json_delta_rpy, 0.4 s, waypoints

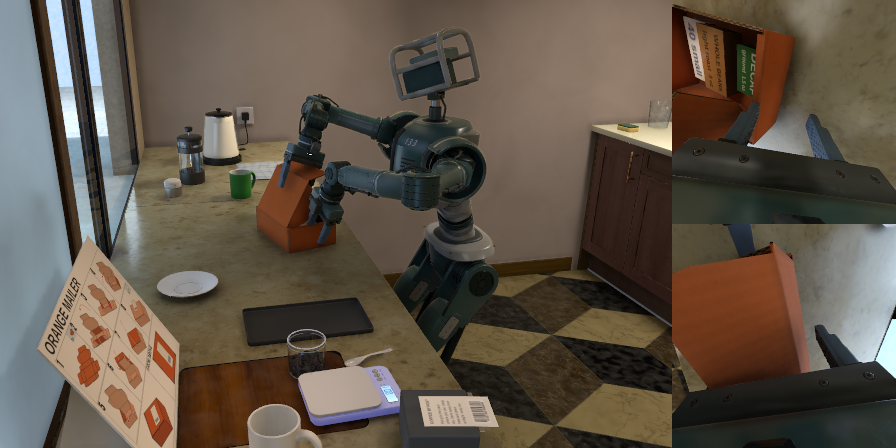R 455 -4 166, 34 11 -93, 89 28 36, 81. L 414 129 71, 23 -36 -90, -26 87 -42, 63. Base. Camera 704 1746 692, -20 -92 -34, -98 21 0

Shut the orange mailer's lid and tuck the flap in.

{"right": {"position": {"x": 69.5, "y": 29.3, "z": -6.6}}, "left": {"position": {"x": 0.5, "y": 1.7, "z": -14.2}, "rotation": {"roll": 2.7, "pitch": 1.4, "yaw": 0.3}}}
